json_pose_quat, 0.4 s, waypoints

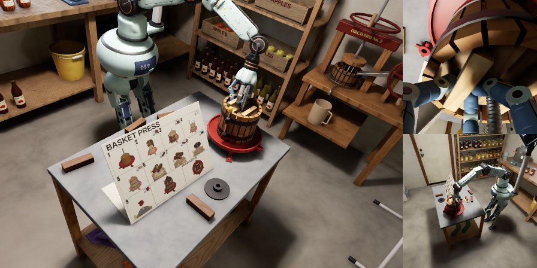R 672 26 954, 8 -34 -94, 99 -6 10, 13, tips 0 -26 147, 9 5 144, -6 5 145. Base. Camera 1146 -897 1634, -42 62 -66, 74 66 15
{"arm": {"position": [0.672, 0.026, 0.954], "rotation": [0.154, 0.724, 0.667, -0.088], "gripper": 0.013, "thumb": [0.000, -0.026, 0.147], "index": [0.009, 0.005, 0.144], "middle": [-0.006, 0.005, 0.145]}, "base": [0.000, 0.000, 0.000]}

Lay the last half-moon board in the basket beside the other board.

{"arm": {"position": [0.675, 0.025, 0.944], "gripper": 0.000, "thumb": [0.000, -0.011, 0.141], "index": [0.009, -0.001, 0.142], "middle": [-0.003, -0.006, 0.140]}}
